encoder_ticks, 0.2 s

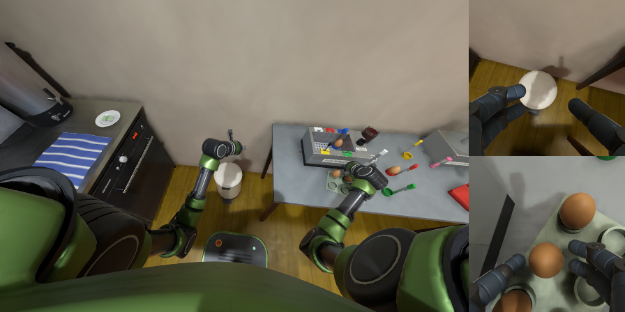R joints 39 8 97 25 -66 109, 516 -559 44, 15 -41 -90, -94 -35 0, 47, tips 0 -32 145, 12 32 147, -12 31 146. L joints -15 1 118 24 -74 106, 567 77 129, 55 10 -83, 18 -98 0, 46, tips 0 32 145, 12 -31 146, -12 -31 146. Torso joints 617. Base. Camera 101 7 808, 52 7 -85, 12 -99 0
2491,2137,3156,2331,1302,3285,47,0,-32,145,12,32,147,-12,31,146,1874,2057,3387,2325,1211,3251,46,0,32,145,12,-31,146,-12,-31,146,617,0,0,2048

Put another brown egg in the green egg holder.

2491,2137,3157,2331,1302,3285,38,0,-27,145,12,27,147,-12,26,146,1874,2057,3387,2325,1211,3251,46,0,32,145,12,-31,146,-12,-31,146,617,0,0,2048
